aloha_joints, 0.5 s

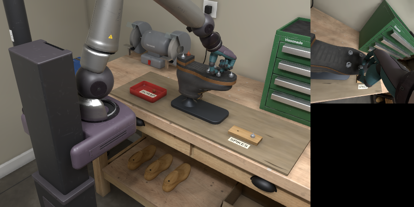R joints 27 17 5 111 2 16 -5, 519 -172 223, -1 0 -100, 94 -34 -1, 6, tips 17 32 106, 18 61 109, 6 45 63, -10 42 56, -22 42 51. Torso joints 774. Base. Camera -453 -669 727, 66 55 -51, 65 -76 1
[0.476, 0.291, 0.085, 1.938, 0.029, 0.273, -0.080, 0.07, 0.017, 0.032, 0.106, 0.018, 0.061, 0.109, 0.006, 0.045, 0.063, -0.010, 0.042, 0.056, -0.022, 0.042, 0.051, 0.774, 0.000, 0.000, 0.000]

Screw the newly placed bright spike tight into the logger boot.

[1.055, 0.461, 0.637, 1.775, 0.370, 0.579, -1.121, 0.15, 0.017, 0.027, 0.107, 0.017, 0.068, 0.108, 0.006, 0.044, 0.073, -0.010, 0.041, 0.062, -0.021, 0.039, 0.057, 0.774, 0.000, 0.000, 0.000]
